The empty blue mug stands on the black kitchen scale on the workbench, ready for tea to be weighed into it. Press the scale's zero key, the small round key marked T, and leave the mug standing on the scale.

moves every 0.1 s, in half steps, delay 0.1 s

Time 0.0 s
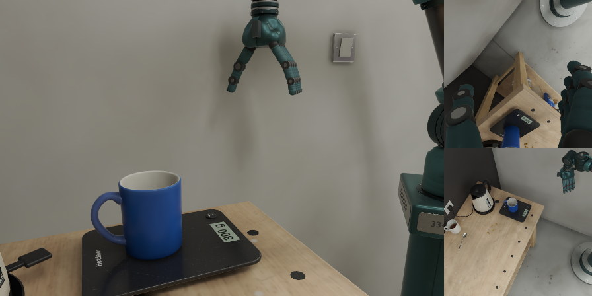C514 R525510436500600500593500463126t500424645i535574647m512574647r488574647l465574647

hold
R497502485498502500500
R493506464494506499500
R488512436488510498500
R483518413484514497500
R479524400482516496500
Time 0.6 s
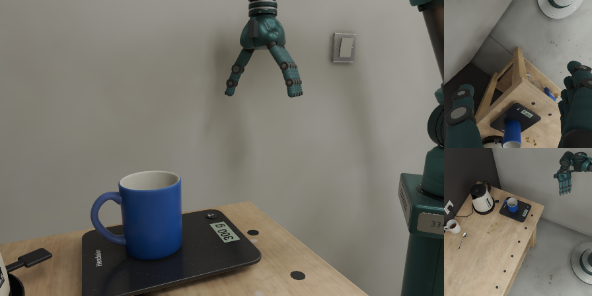C514 R524512427501600495591497458126t500424645i535574647m512574647r488574647l465574647

R480528398480516496500
R482532398478516496500
R482534398478516498500
R480538398478516498500
R481540400480516496500
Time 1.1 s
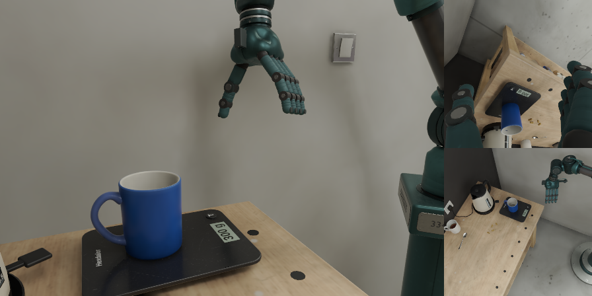C514 R519519401502598479584487447126t500424645i535574647m512574647r488574647l465574647

R479544400480516496500
R481544402478516498500
R481550402478518498500
R480554404480518496500
R483554411480516496500
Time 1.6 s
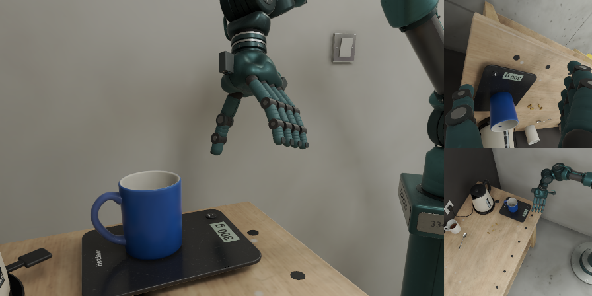C514 R514531375501593463574474438126t500424645i535574647m512574647r488574647l465574647

R485552424482514498500
R489544443486510499500
R492536460490508500500
R495522476
R498508491496502499500
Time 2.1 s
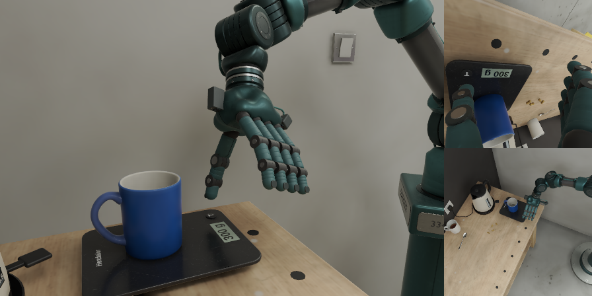C514 R511542360498588452567466435126t500424645i535574647m512574647r488574647l465574647

hold
hold
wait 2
R504502503
R505506505
R507508507
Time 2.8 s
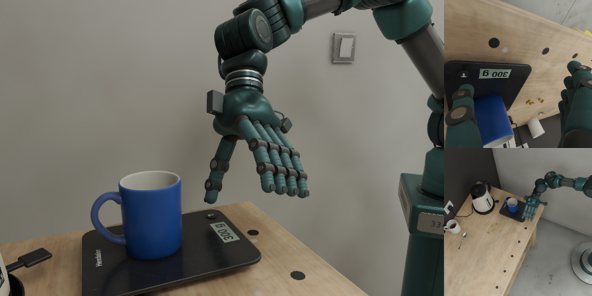C514 R511542359498587451567464435126t500424645i535574647m512574647r488574647l465574647

R507508507
R505508505
R503510505
R503512505
R504512503
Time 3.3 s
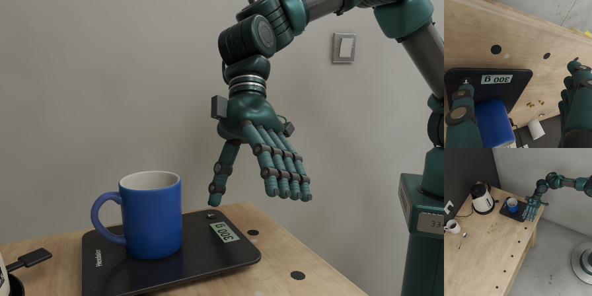C514 R512545361498587451567464435126t500424645i535574647m512574647r488574647l465574647

R502512500
R500512500
R500510500
R500508500
R500508500
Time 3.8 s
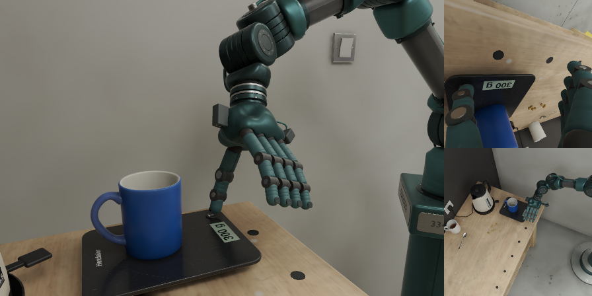C514 R513547361498587451567464435126t500424645i535574647m512574647r488574647l465574647

R500510500
R500500500
hold
hold
hold
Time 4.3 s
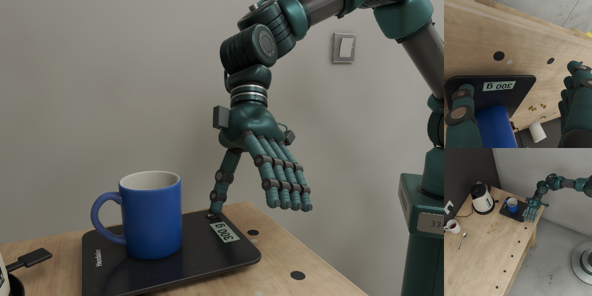C514 R513548361498587451567465435126t500424645i535574647m512574647r488574647l465574647

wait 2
R500498500
R502480500
R504456503
R514430511
R529416520
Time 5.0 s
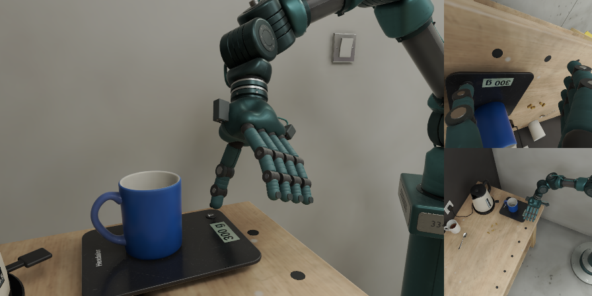C514 R513544361498587451567465435126t500424645i535574647m512574647r488574647l465574647

R543414529
R550422535
R548442534
R541460529
R524480515
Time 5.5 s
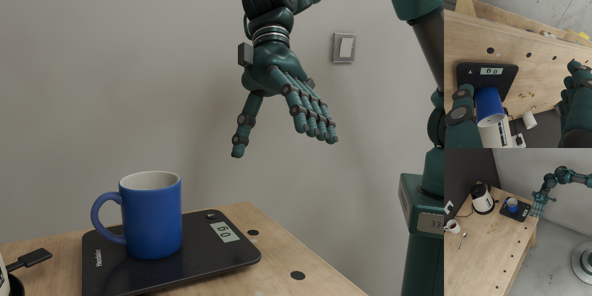C514 R523524368498587451567465435126t500424645i535574647m512574647r488574647l465574647

hold
hold
hold
R500500500
hold
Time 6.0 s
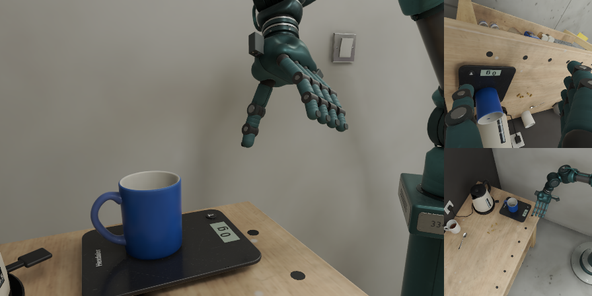C514 R526522370498587451567465435126t500424645i535574647m512574647r488574647l465574647

hold
hold
hold
hold
hold
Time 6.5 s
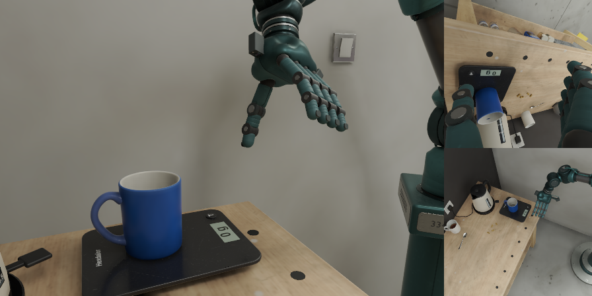C514 R526522370498587451567464435126t500424645i535574647m512574647r488574647l465574647

done
